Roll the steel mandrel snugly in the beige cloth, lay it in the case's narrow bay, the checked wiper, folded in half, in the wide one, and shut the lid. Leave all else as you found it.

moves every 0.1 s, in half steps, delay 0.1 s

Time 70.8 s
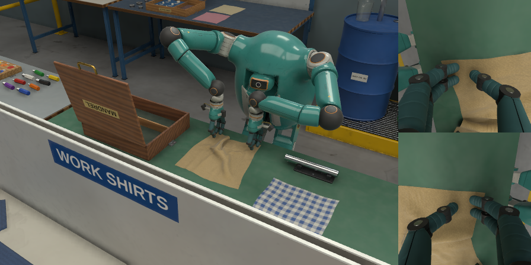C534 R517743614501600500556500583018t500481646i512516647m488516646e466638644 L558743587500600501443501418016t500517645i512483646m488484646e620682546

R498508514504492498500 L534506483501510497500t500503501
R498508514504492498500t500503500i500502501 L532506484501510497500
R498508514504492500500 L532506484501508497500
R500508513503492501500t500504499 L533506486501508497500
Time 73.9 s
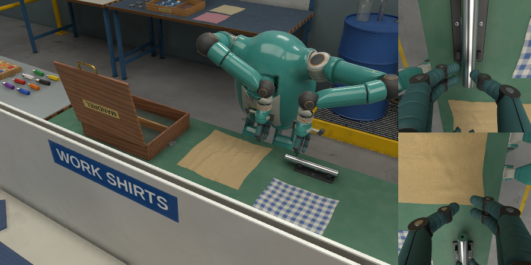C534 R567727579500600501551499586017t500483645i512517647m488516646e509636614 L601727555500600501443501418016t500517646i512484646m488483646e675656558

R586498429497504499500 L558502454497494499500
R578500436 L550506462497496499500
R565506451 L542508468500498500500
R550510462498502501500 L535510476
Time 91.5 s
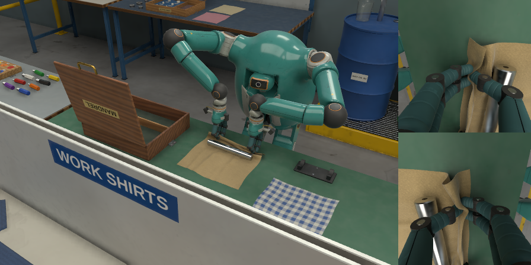C534 R520742606501600501555498583000t500490642i512501643m488501643e470638639 L557742580501600501445501416000t500516643i512505644m488505644e623680545

R488466484 L490464485
R481468474 L483468475
R477474467498500501500 L477474467
R474480464500500500500 L474480461
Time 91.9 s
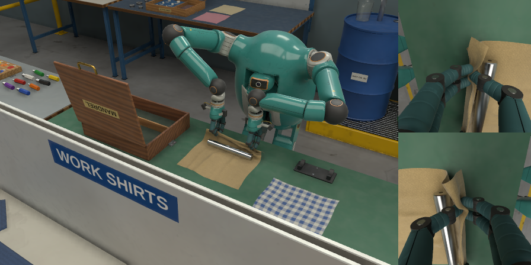C534 R517735602501600501555499583000t500490642i512502643m488501643e470635642 L554735576501600501445501416000t500516643i512505644m488505644e622675545

R473484462504500498500 L474484461504500498500
R473492462506500495500 L472492460507500496500
R472500460508500494500 L471498459508500494500
R472506460509500496500e505520482 L473506458508500494500
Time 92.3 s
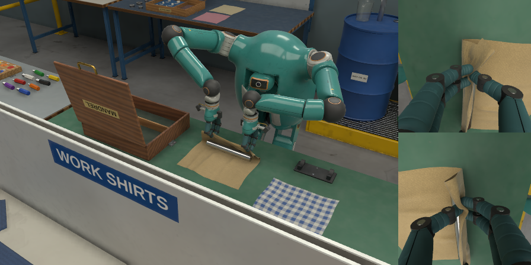C534 R512732594503600504555495583000t500490642i512502644m488501644e469636642 L549732568503600505445505417000t500516643i512505644m488505644e619673545

R472512460509500496500e507520479 L473512458506500495500
R474520466507500496500 L476520460505500496500
R476526469505500497500 L477526467505500496500
R481526476504500498500 L482526473
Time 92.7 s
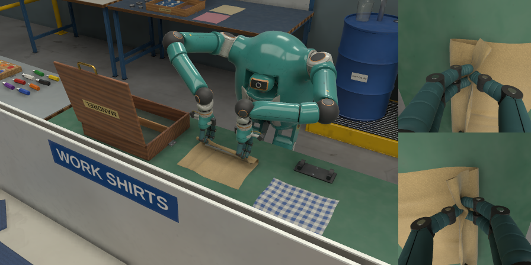C534 R507735586507599510555488583000t500490642i512502644m488501644e470641638 L543735559507599510445512417000t500516643i512505644m488505644e614675546

R485524483504500498500 L489522481502500499500
R493514490 L495512489
hold
hold
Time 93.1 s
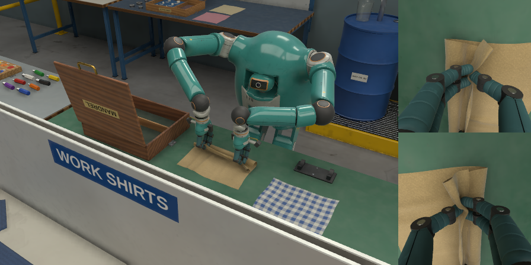C534 R504739582508599512554486583000t500490642i512502643m488501644e471646635 L541738556508599511445514418000t500516643i512505644m488505644e611677546

hold
hold
R496498495i500485492m500485492 L496498493i500515491
R493496490t500512494i500492496m500492496 L494496487t500484494i500506495m500507495
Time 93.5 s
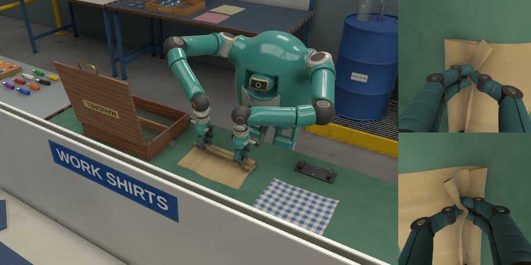C534 R504739582508599512554486583000t500490642i512502644m488501644e471646635 L541738556508599511445514417000t500516643i512505644m488505644e611677547

R491492486t500500501i500506501m500506501 L491490486t500494499i500490500m500490500
R490488485496500502500t500492503i500515503m500515503 L491486486496500502500t500502502i500479502m500479502
R492476488489500505500t500490504i500517503m500517503 L492474488490500507500t500505503i500478503m500478503
R497464495483500511500t500490503 L496466495484500512500t500507503i500482503m500483503
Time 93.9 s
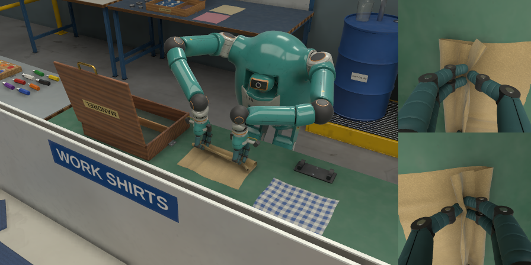C534 R502737579507599510554488583005t500487644i512509645m488509645e471646634 L539736553507599509445512417004t500514644i512493645m488493645e610676547

R505456506474500519500t500496501i500506501m500506501 L504458509476500519500t500503501i500492501m500492501
R514458515467500523500 L514460520467500523500i500498500m500498500
R519466517463500525500 L512468525463500525500
R520480515461502526500 L509482527463500525500
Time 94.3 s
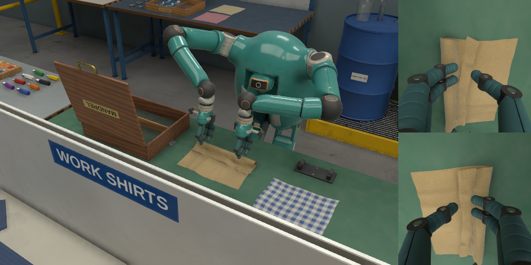C534 R503728581493599489554513583020t500481645i512518647m488518647e471635640 L540727555493599488445486417020t500519645i512481647m488481646e616671545

R523492511461500526500 L504494527463500525500e513492498
R524498508463500525500 L502500526463500525500
R521500507463500525500 L502502526463500525500
R521502506463500525500e526514463 L502504526463500525500
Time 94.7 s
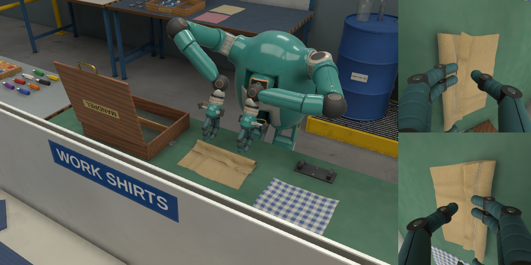C534 R508726583475589463549545575020t500481645i512518647m488518647e475627640 L540726560475589462451454426020t500519645i512482646m488481646e619669544

R519500502466500521500e529518459 L500502522468500522500e487518500
R516500501470502517500e526520463 L500500518475500517500e478518506
R509496500482502509500 L498496510485500510500e486508507
L500506504495500503500
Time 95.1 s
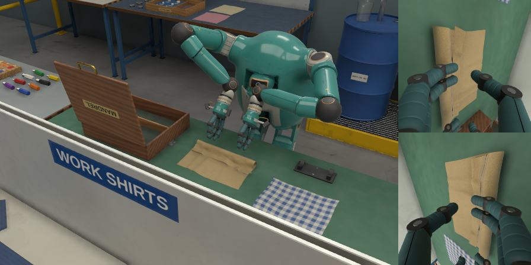C534 R511726583463574444541567562020t500481645i512518647m488518647e480630633 L540726564463574444459433438020t500519645i512482646m488481646e616673545

hold
hold
hold
hold
R500518500499498503500 L496518493
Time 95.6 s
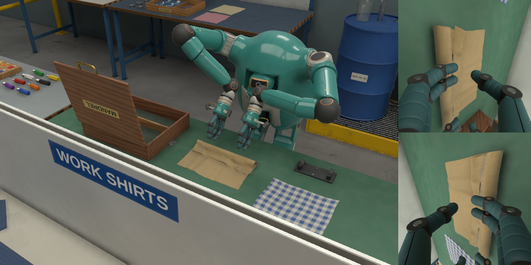C534 R511726583463574444541567561020t500481645i512518647m488518647e481631632 L540726564463573443459432439020t500519645i512482646m488481646e615674545

R499536498 L492536488
R499540498 L494540492
R500528500 L496528497501500502500
R501520502 L500520500
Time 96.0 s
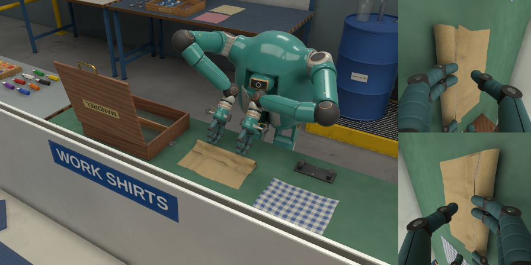C534 R511732583463573443540568561020t500481645i512518647m488518647e481636629 L539732562463574443459432439020t500519645i512482646m488481646e615678546

R500514500 L500514500
hold
hold
Li500496502m500496502
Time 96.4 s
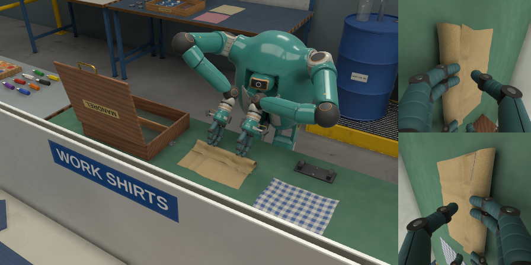C534 R511734583463573443540568561018t500481645i512516646m488516646e481639628 L539734562462573443460432439017t500519645i512485645m488485645e616680546

Ri500504501m500504501 Li500495502m500495502
R496504497 L500504496
R489504486499500503500i500505501m500505501e503500496 L491504482498500501500i500494502m500494502
R479504470495500504500i500506502e503502496 L481506469495500503500i500493503m500493503e497496499
